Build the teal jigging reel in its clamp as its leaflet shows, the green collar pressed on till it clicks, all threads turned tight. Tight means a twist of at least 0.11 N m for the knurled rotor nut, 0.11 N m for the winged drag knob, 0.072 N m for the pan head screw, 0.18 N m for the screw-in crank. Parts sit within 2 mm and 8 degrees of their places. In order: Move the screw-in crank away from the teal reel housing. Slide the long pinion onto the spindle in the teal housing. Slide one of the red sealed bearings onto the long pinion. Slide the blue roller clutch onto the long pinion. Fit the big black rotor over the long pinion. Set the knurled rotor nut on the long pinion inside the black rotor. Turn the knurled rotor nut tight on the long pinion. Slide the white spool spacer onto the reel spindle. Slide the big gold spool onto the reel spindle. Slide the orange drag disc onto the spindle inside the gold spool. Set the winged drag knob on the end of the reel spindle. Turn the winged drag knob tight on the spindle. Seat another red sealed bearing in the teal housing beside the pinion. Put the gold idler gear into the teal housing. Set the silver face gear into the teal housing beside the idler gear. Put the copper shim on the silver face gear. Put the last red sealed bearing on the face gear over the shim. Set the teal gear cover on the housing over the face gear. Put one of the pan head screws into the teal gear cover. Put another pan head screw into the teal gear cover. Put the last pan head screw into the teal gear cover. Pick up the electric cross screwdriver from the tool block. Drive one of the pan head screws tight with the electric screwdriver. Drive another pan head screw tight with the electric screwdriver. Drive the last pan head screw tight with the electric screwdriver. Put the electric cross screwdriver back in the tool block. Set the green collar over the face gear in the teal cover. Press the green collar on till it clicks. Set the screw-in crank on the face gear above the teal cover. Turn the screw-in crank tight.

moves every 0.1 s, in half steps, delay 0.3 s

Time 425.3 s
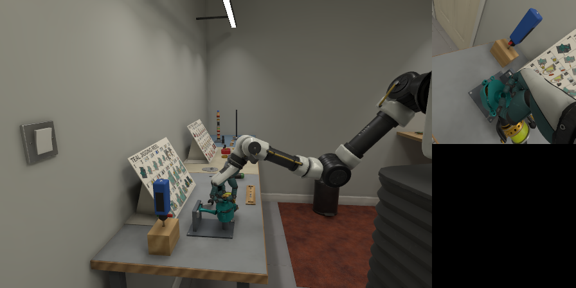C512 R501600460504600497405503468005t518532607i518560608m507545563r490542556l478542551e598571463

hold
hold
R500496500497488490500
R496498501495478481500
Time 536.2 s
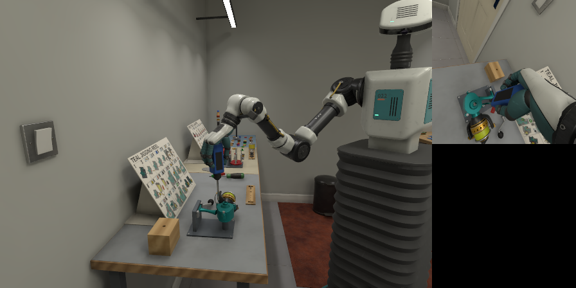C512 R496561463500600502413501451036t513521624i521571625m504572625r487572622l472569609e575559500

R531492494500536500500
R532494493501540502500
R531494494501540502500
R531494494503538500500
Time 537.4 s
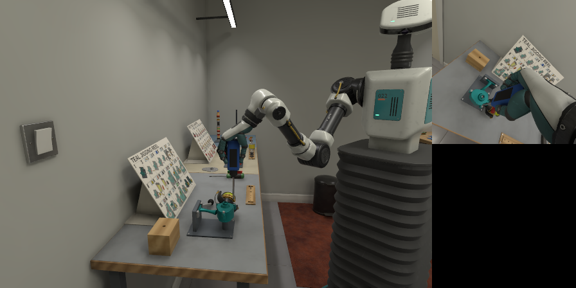C512 R510561460501600501401501513036t514521624i521571625m504572625r487572621l472569609e589562483

hold
R502498499506500498500
R501504502510500497500
R501506502t504540484r501494498
R501506502
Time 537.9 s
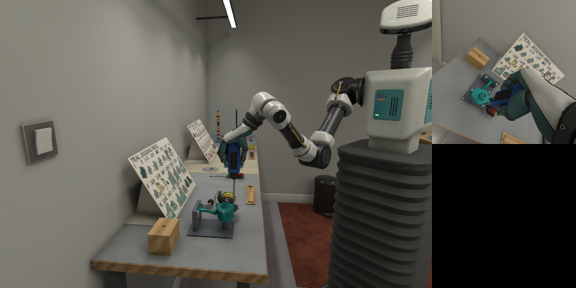C512 R510562460501600501401501513036t514521624i521571625m504572625r487572621l472569609e589563483

R503506500
R503506500
hold
hold
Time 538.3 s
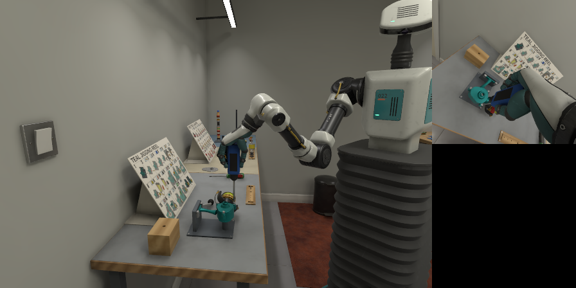C512 R509564460503600506401502513036t515521624i521571625m504572625r488571621l472569609e590563483

R502508499r500495499
R502512499
hold
hold
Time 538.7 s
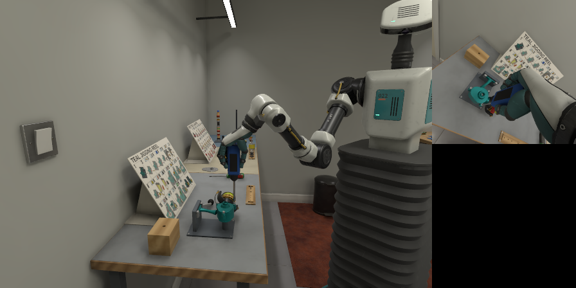C512 R509564460502600505401502513035t515521624i521571625m504572625r488571621l472569609e590563483

hold
hold
hold
hold
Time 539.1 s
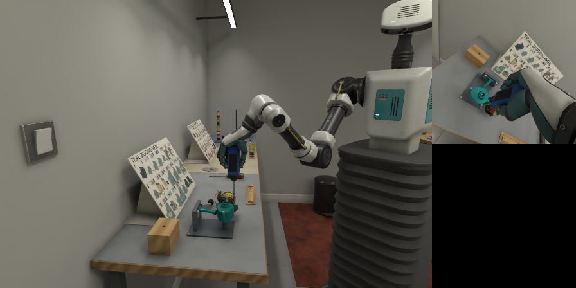C512 R509565460502600505401501513035t515521624i521571625m504572625r487571621l472569609e590563483

hold
R506512501
hold
hold
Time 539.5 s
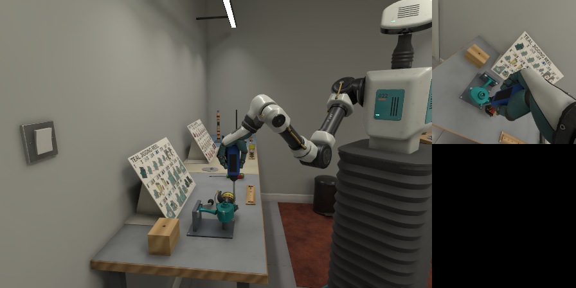C512 R509565460502600505401501513035t515521624i521571625m504572625r487571621l472569609e590563483

hold
hold
hold
R503510500
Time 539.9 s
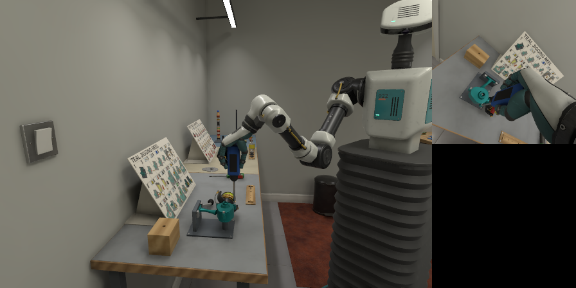C512 R509565460502600505401501513035t515521624i521571625m504572625r487571621l472569609e590563483

hold
hold
hold
hold
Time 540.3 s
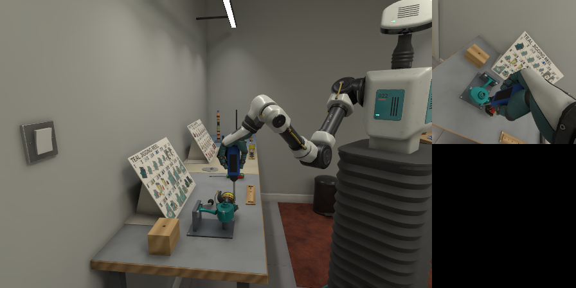C512 R509565460502600505401501513035t515521624i521571625m504572625r487571621l472569609e590563483

R504510499
hold
hold
R503510500
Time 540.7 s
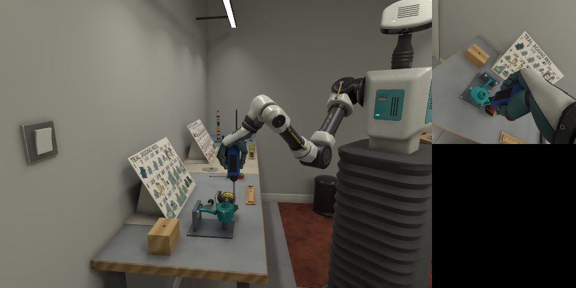C512 R509565460502600505401501513035t515521624i521571625m504572625r487572621l472569609e590563483

hold
hold
hold
hold
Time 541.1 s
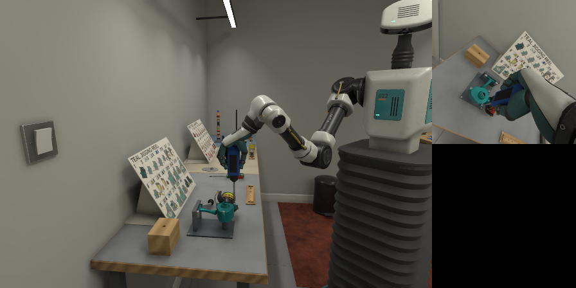C512 R509565460502600505401501513035t515521624i521571625m504572625r487572621l472569609e590563483

hold
hold
hold
hold
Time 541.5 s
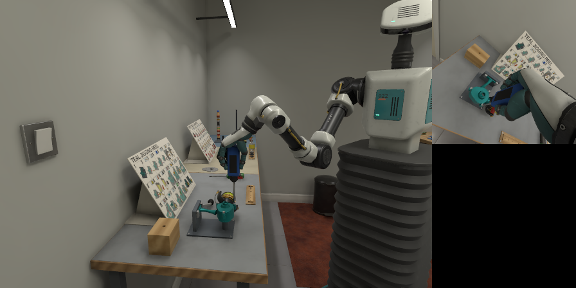C512 R509565460502600505401502513036t515521624i521571625m504572625r487572621l472569609e590563483

Rt506540485i499479494r500495499
R504508502
hold
R503508500t512542485i500482495m500488496r500494499
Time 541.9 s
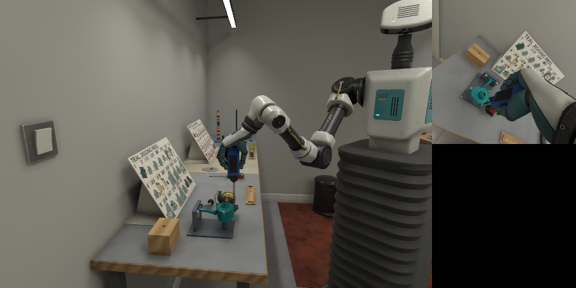C512 R509566460502600505401502513036t511521624i521570625m504572625r487573621l472569609e590563483

Rt516542484
Rt520544484i500486496
hold
R501508502t522544483
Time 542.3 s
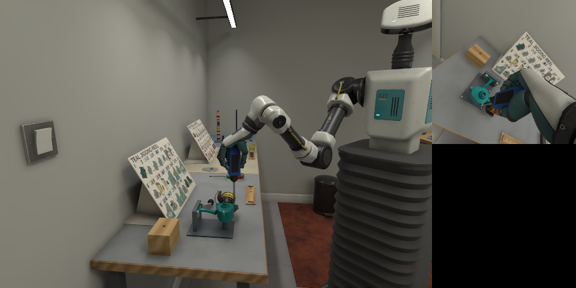C512 R510566460502600505401501511035t504519624i521567624m505572625r488576621l472569609e590564483

hold
Rt523545482r498493499
hold
Rt524545482i498486495
R503506500500498500500
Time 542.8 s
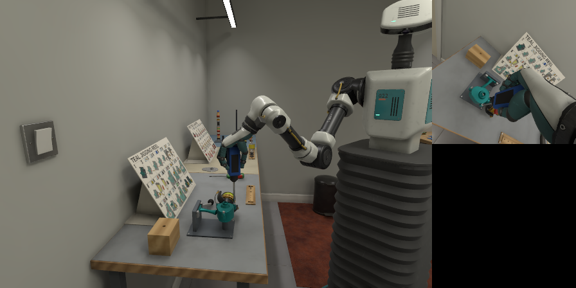C512 R509566460502600506401501511035t506519624i522567624m505572625r488576621l472569609e590564483

R504502499500484500500
R506498498500474500500
R506494498500470500500
R506490498500472500500i499482495m499488496
